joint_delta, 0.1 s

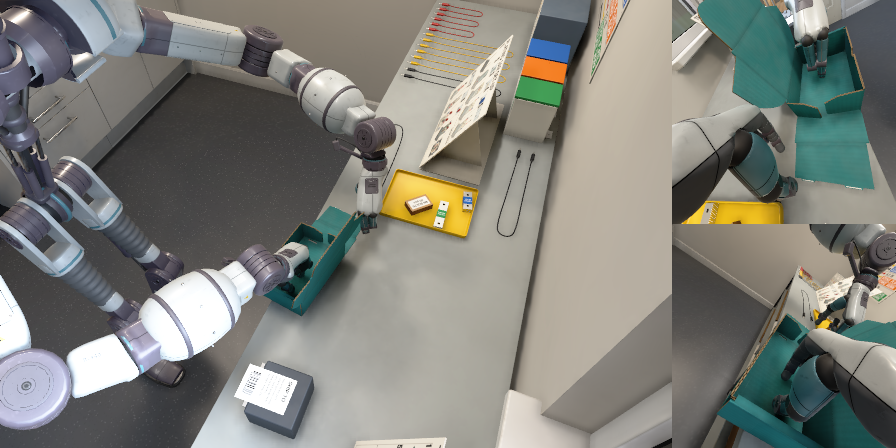R joints 77 33 -89 98 72 -41 -21, 605 65 804, 7 2 -100, 13 99 3, 16, tips 21 32 153, 23 83 155, 9 54 93. L joints 62 49 -54 84 81 -66 -46, 710 308 826, -6 16 -99, -38 91 17, 30, tips 21 -23 153, 22 -93 155, 9 -54 93. Torso joints 522. Base. Camera 960 -498 1878, -24 57 -79, 93 37 -1

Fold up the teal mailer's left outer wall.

R489502500494505517488502t507498501i500500500m500500500 L501500501499501499498501t500500500i500500500m500500499 T499 B500500500
